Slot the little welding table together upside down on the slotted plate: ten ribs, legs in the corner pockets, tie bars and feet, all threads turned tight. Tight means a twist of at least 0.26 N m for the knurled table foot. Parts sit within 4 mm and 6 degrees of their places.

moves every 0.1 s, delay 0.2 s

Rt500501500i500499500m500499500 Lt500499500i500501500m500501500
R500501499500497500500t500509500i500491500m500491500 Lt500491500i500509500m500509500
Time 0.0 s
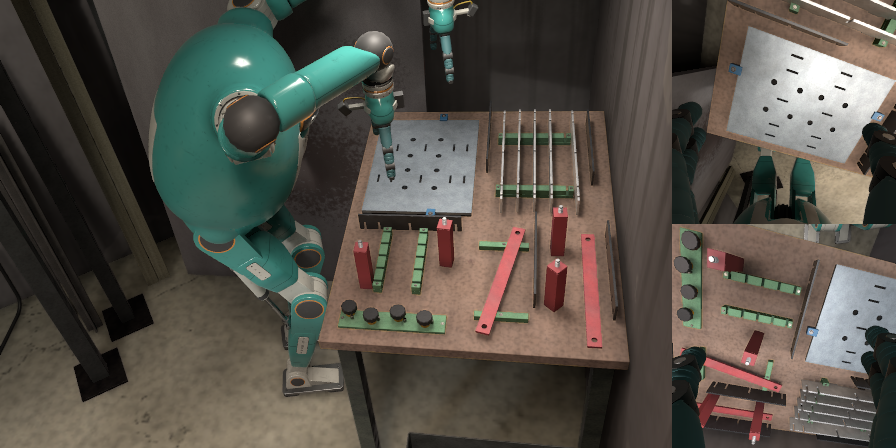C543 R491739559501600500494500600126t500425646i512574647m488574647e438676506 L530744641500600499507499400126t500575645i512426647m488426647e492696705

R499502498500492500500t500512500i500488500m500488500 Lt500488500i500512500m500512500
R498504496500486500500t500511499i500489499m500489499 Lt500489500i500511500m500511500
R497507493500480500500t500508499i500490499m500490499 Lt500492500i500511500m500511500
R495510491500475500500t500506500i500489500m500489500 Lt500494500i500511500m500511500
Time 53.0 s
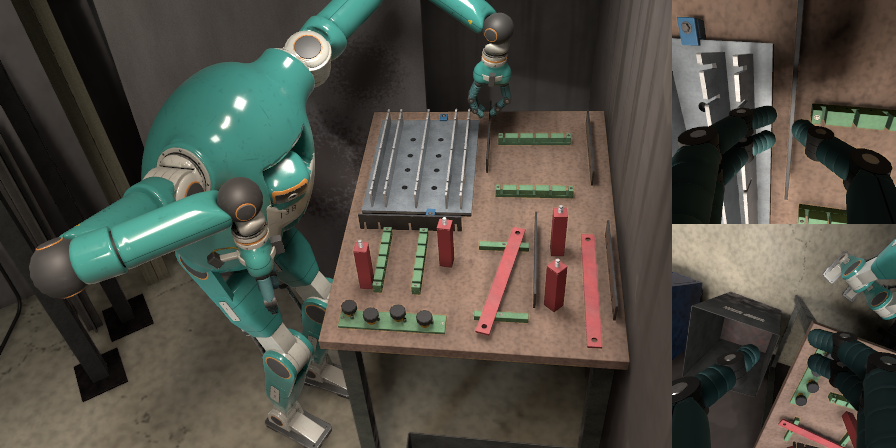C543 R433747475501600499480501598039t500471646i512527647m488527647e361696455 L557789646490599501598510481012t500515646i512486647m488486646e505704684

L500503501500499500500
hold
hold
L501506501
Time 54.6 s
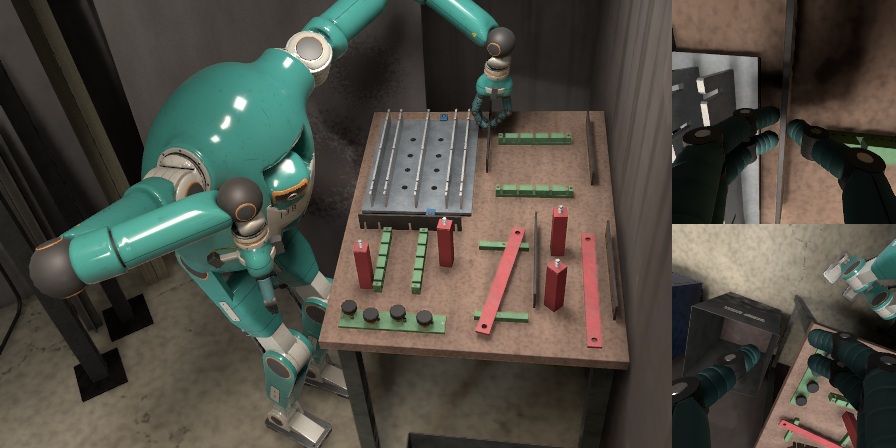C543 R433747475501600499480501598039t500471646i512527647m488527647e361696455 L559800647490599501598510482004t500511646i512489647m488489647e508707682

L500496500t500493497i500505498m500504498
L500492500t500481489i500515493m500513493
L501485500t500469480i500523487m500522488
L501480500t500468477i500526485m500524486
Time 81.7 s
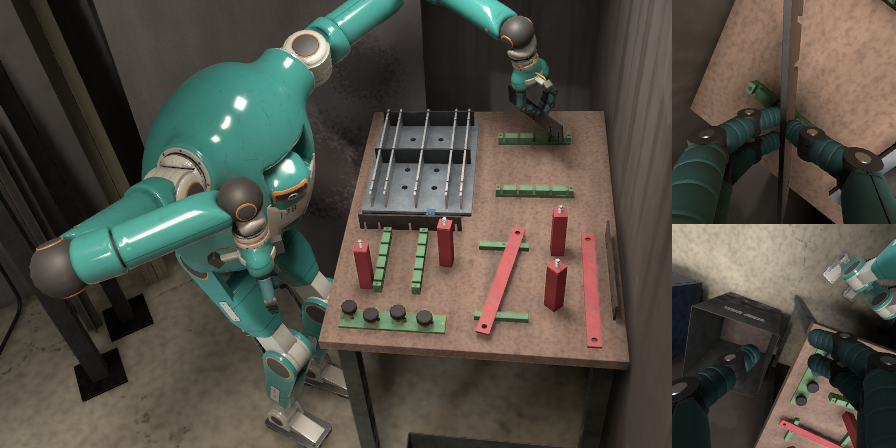C543 R433747475501600499480501598039t500471646i512527647m488527647e361696455 L582777626526597504411525461000t500508644i512493645m488492646e516707673

L458494517501483504500
L457495518501482504500
L458495518501482503500
L459497517501482503500
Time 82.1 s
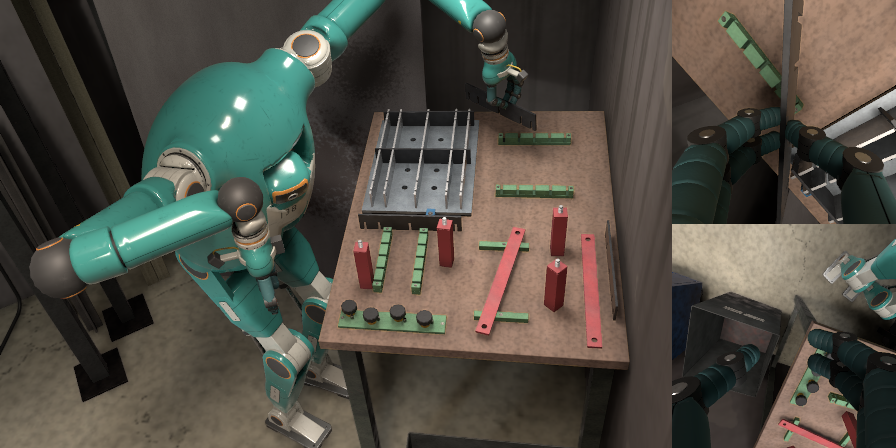C543 R433747475501600499480501598039t500471646i512527647m488527647e361696455 L566775633519598510421522442000t500508644i512493645m488493646e507702682

L459498517502482503500
L460500516502482502500
L461501516502482502500e478497512
L463503516503482502500
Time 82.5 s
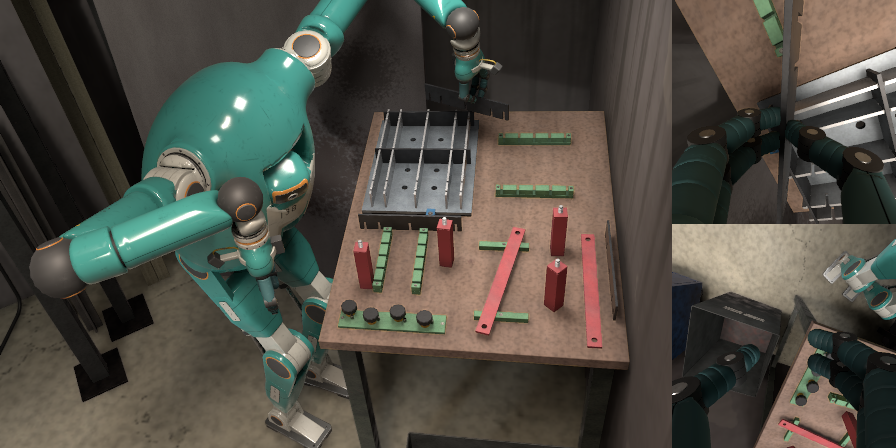C543 R433747475501600499480501598039t500471646i512527647m488527647e361696455 L546774642511598517442520421000t500508644i512493645m488492646e496698689

L467505514503482502500
L471509512503483502500
L477511509503485501500
L486511505503489501500
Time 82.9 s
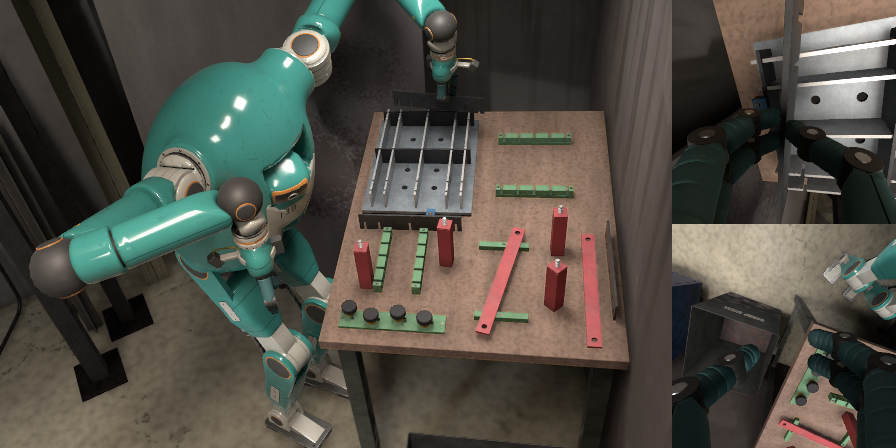C543 R433747475501600499480501598039t500471646i512527647m488527647e361696455 L530777650504597522465522409000t500508644i512493645m488493646e487697694

L493509502502492501500
L498504501
L500500500
hold
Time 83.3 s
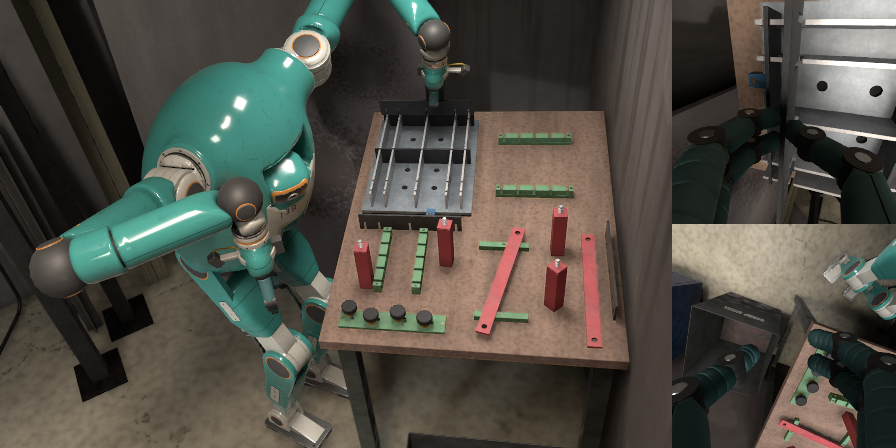C543 R433747475501600499480501598039t500471646i512527647m488527647e361696455 L525781652500597526479525406000t500508644i512493645m488492646e486696694

hold
L500500500499499501500
L500502500498499501500
L500504500497499502500
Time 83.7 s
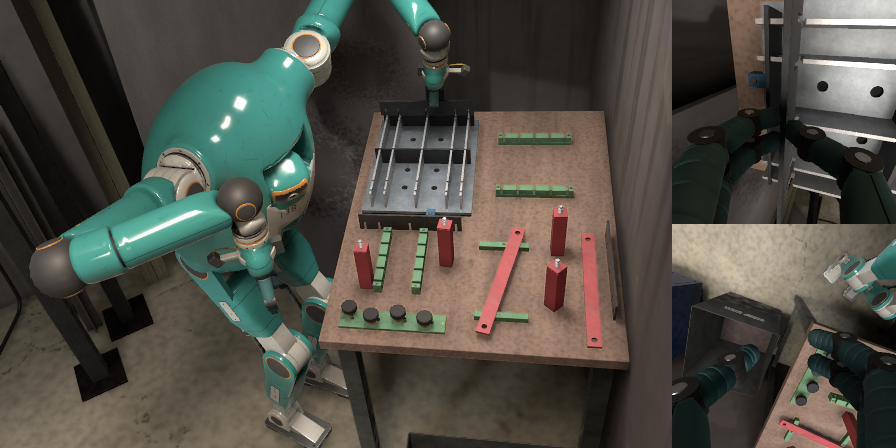C543 R433747475501600499480501598039t500471646i512527647m488527647e361696455 L525782652499597526479525405000t500508644i512493645m488493646e487696694

L500504500497499502500
L500504500498499501500
L500504500
L500505500
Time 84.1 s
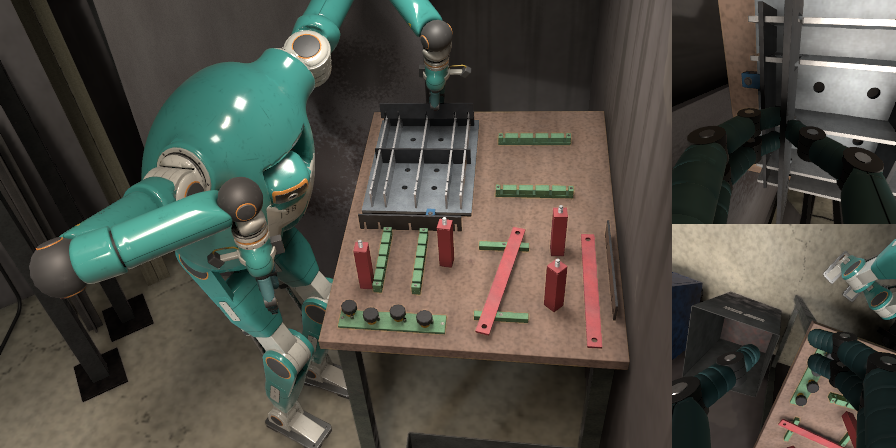C543 R433747475501600499480501598039t500471646i512527647m488527647e361696455 L525784652497598522481521404000t500508644i512493645m488492646e486696694

L500504500
L500504500
L500504500
L500504500
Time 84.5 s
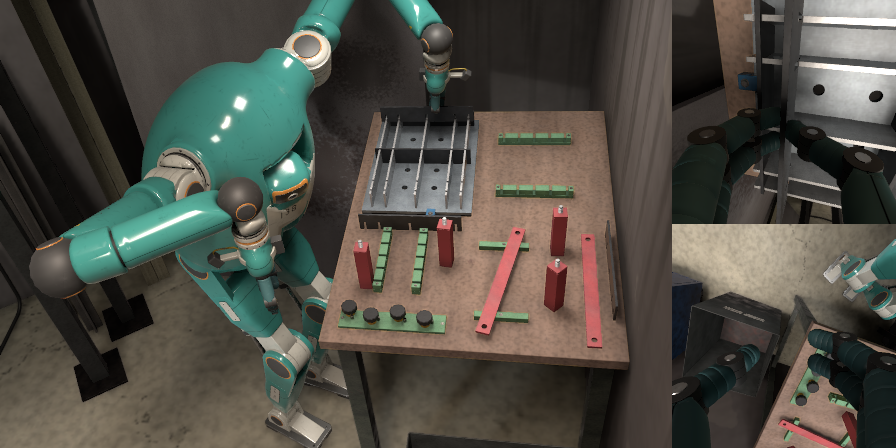C543 R433747475501600499480501598039t500471646i512527647m488527647e361696455 L525787652497598521481520404000t500508644i512493645m488492646e487696694

L499504500
L499504499
L500504499
L500504500
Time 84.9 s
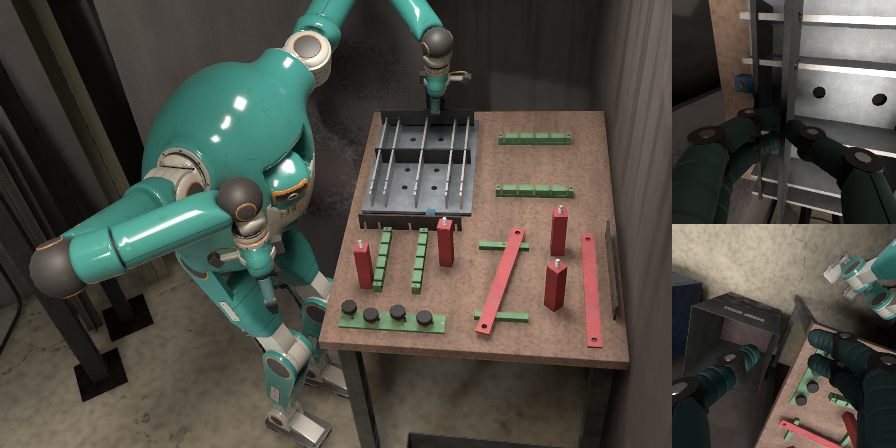C543 R433747475501600499480501598039t500471646i512527647m488527647e361696455 L525789652497598521481520404000t500508644i512493645m488492646e488697694

L500504500
L500504500
L499504500
L499505499
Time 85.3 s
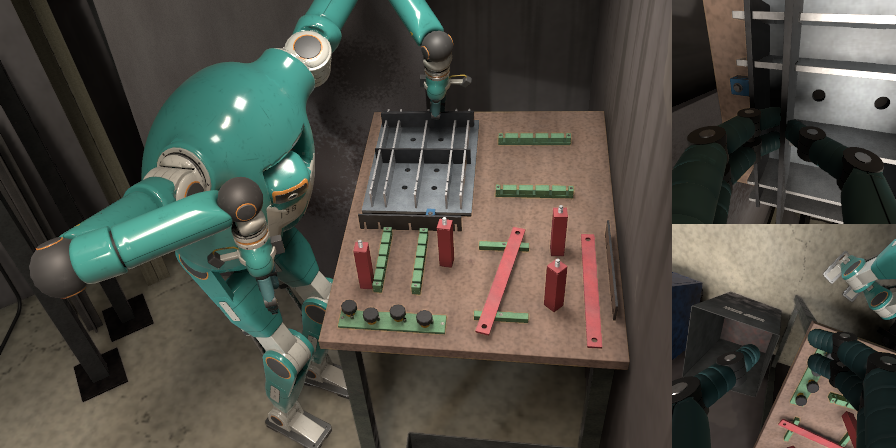C543 R433747475501600499480501598039t500471646i512527647m488527647e361696455 L525792652497598521481520404000t500508644i512493645m488492646e489697693

L500505499
L500504499
L500504500
L500504500
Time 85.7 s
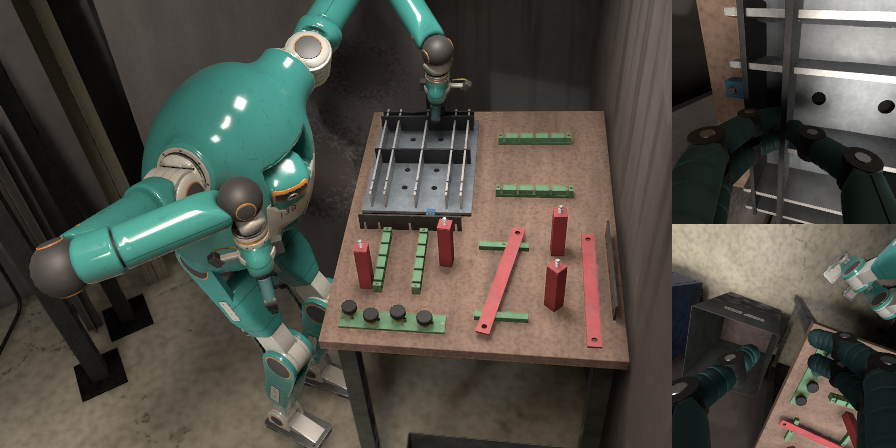C543 R433747475501600499480501598039t500471646i512527647m488527647e361696455 L525794652497598521481521404000t500508644i512493645m488492646e491698692

L500504499
L500504499
hold
L499500500
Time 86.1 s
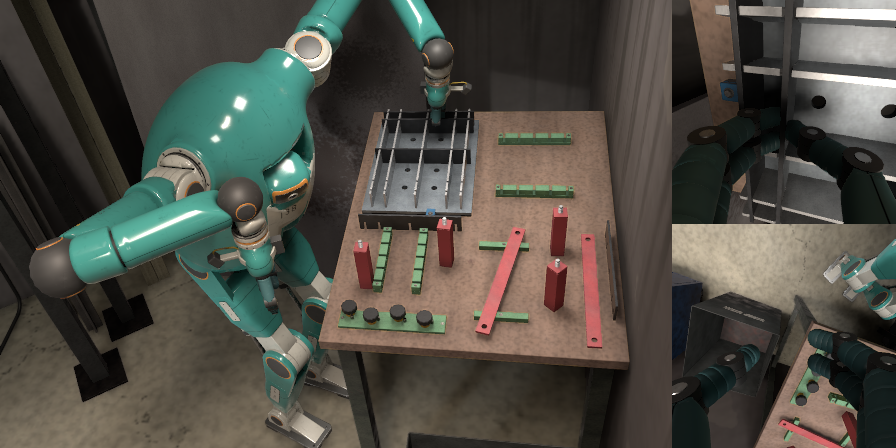C543 R433747475501600499480501598039t500471646i512527647m488527647e361696455 L525796652497598521481521404000t500508644i512493645m488492646e492698692

hold
L499500500500500501500
hold
L499501500500500500500t500475485i500520490m500521489
L500502500t500489495i500509497m500509496
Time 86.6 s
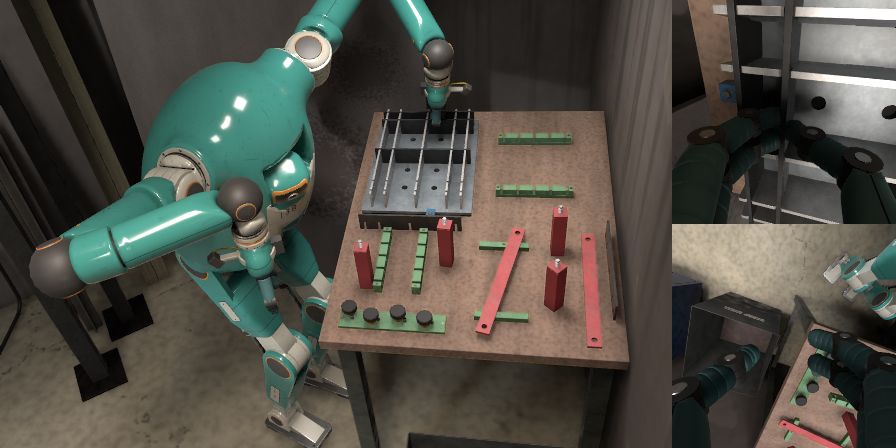C543 R433747475501600499480501598039t500471646i512527647m488527647e361696455 L525797652497598521481520404000t500508644i512493645m488492646e492699692

Lt500501500i500499500m500499500
Lt500502500i500498500m500498500
Lt500503500i500498500m500498500
L500500500t500503500i500498500m500498500
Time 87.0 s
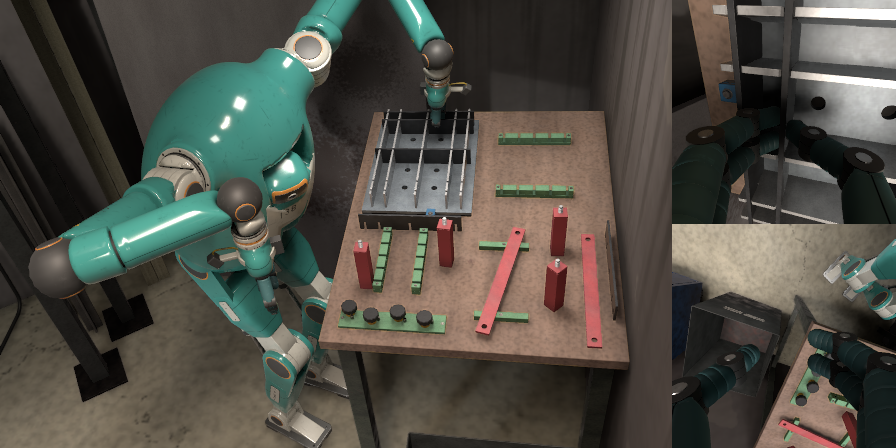C543 R433747475501600499480501598039t500471646i512527647m488527647e361696455 L525797652497598521481520404001t500509645i512491646m488491646e492699692

L500497500i500498500m500498500
L500490500
L500481499t500501500i500498500m500498500
L498476491499500500500t500502500m500498500
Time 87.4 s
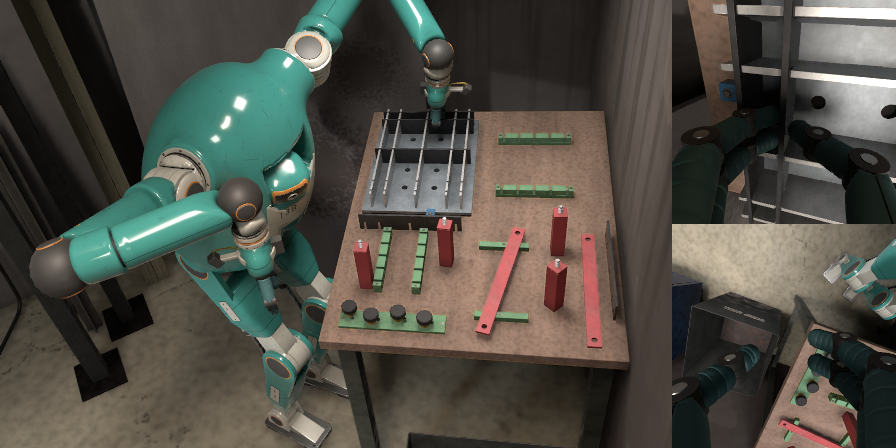C543 R433747475501600499480501598039t500471646i512527647m488527647e361696455 L525796652497598521481520404007t500512645i512489646m488488646e492698692

L496476480499500500500t500502501i500498501
L494479467498500499500t500502501
L492483455
L490488450498500499500m500499500
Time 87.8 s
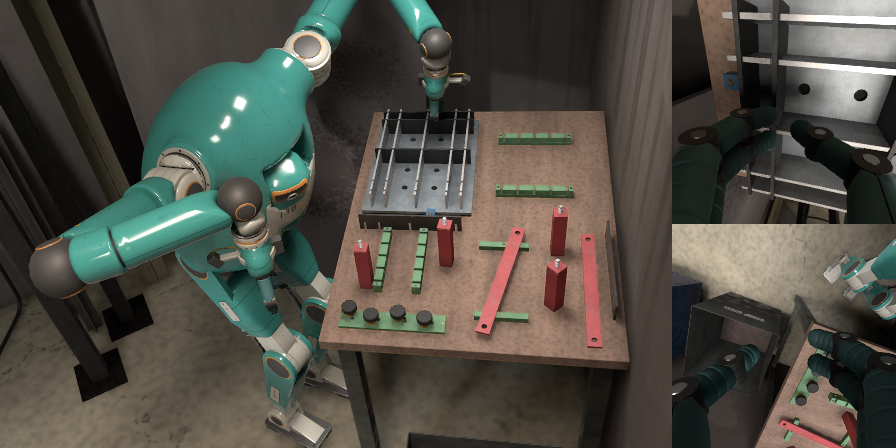C543 R433747475501600499480501598039t500471646i512527647m488527647e361696455 L524786646497598520481519404011t500514645i512487646m488486646e490697693

L490492448
L490495447498500500500
L490497447498500500500e540508467
L489499448498500499500
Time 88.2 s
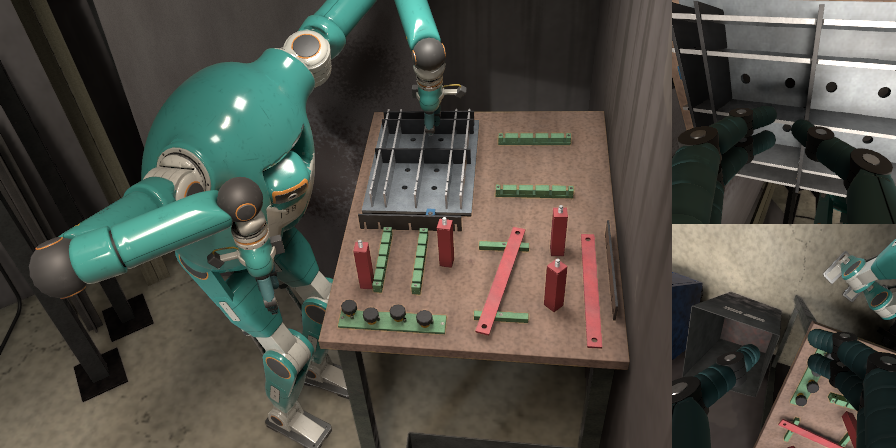C543 R433747475501600499480501598039t500471646i512527647m488527647e361696455 L519781624499598518481517403012t500515645i512486647m488486646e502701686

L489500447498500499500
L489503448497499500500
L490504448
L490506448498500499500e525508446
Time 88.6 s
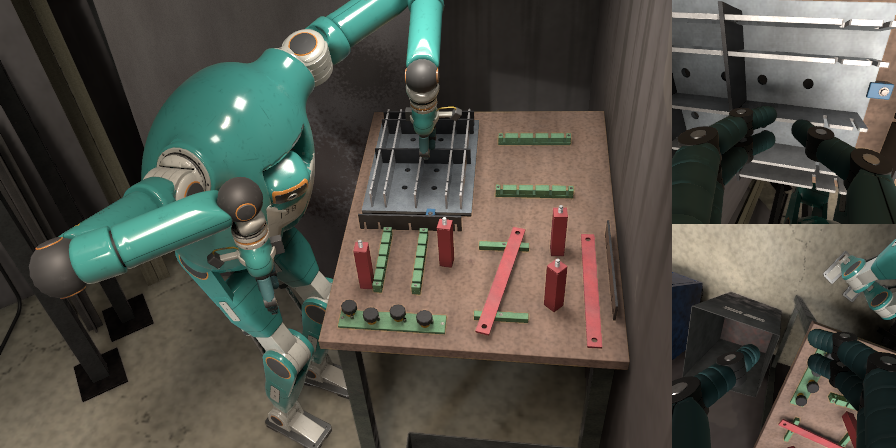C543 R433747475501600499480501598039t500471646i512527647m488527647e361696455 L514781604500599516481515403012t500515645i512486647m488485646e519705668

Re500501500 L490509449497500499500
L491513453497500499500
L491517459
L494517470498500499500
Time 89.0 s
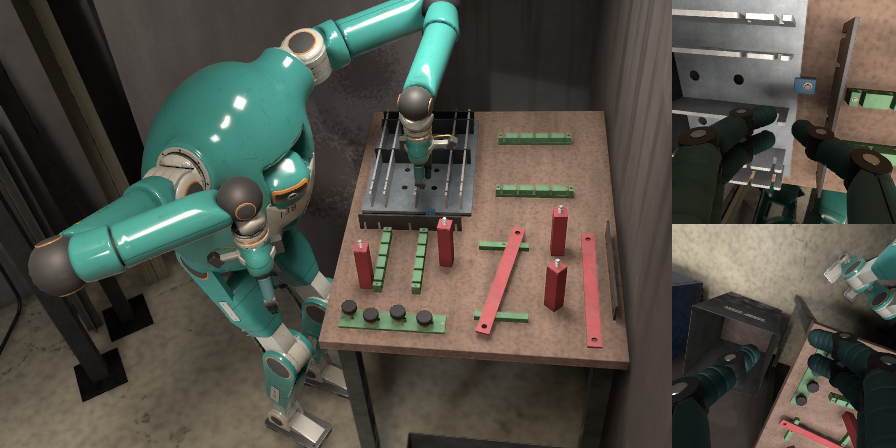C543 R433747475501600499480501598039t500471646i512527647m488527647e361695455 L509783582501599513482512402012t500515645i512486647m488485646e530709644

L496518484
L498511494
L500504499499501500500
hold
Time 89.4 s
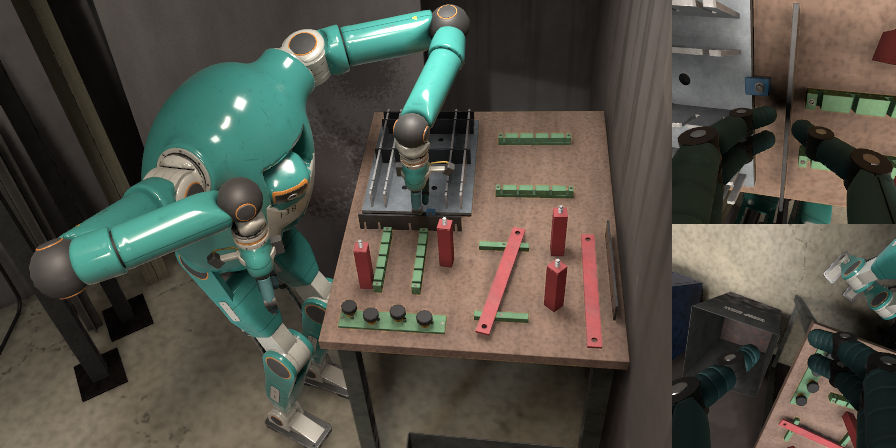C543 R433747475501600499480501598039t500471646i512527647m488527647e361696455 L506791569501599511482511402012t500515645i512486647m488485646e533716630

L500500500
hold
L500504500
L500510500
L500513500
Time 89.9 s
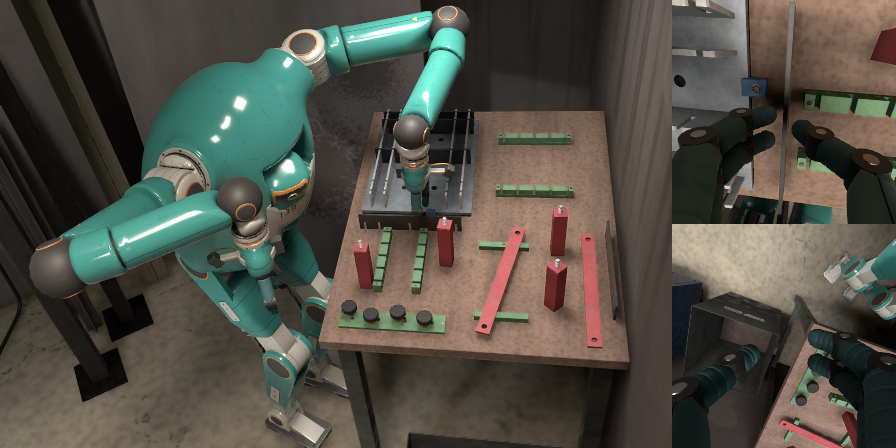C543 R433747475501600499480501598039t500471646i512527647m488527647e361696455 L506792568501599510481510402012t500515645i512486647m488485646e533717629

L500513500e500504497
L500511500
L500509500
L499506500
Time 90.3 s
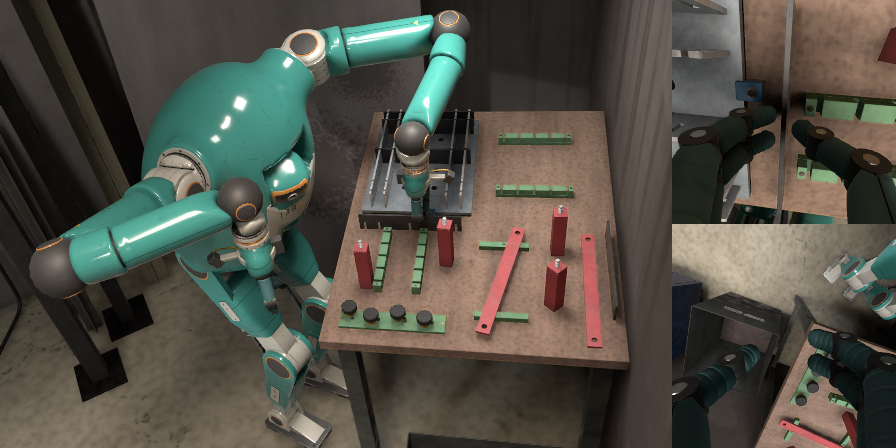C543 R433747475501600499480501598039t500471646i512527647m488527647e361696455 L505797568501599510481510402012t500515645i512486647m488485646e533719629

L500502500
hold
Lt500495500i500505500m500504500
hold
Lt500495500i500506500m500504500
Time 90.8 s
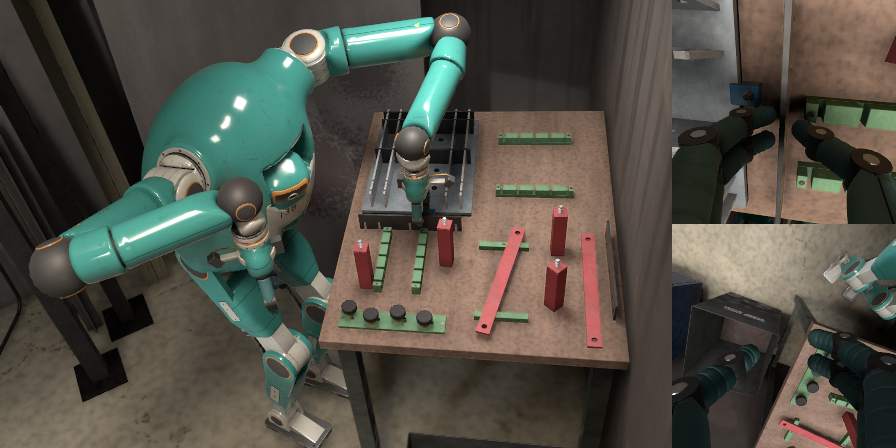C543 R433747475501600499480501598039t500471646i512527647m488527647e361696455 L505799568501599510481510402012t500515645i512486647m488485646e533721628

Lt500495500i500506500m500505500
Lt500495500i500501500
Lt500500499m500505500
Lt500490495i500510496m500507497
